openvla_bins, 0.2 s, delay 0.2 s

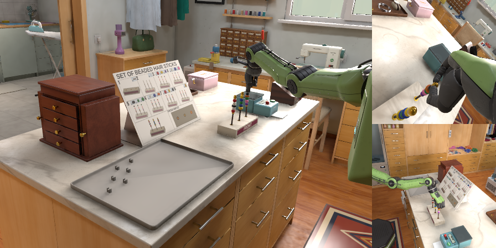R 278 -142 1494, -4 93 35, 17 -34 92, 2, tips 18 34 106, 18 57 108, 6 43 69, -10 40 61. Base. Camera 551, 4 -93 -36

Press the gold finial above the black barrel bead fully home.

126 128 128 128 128 128 0 128 128 128 128 128 128 128 128 128 128 128 128 128 128 128
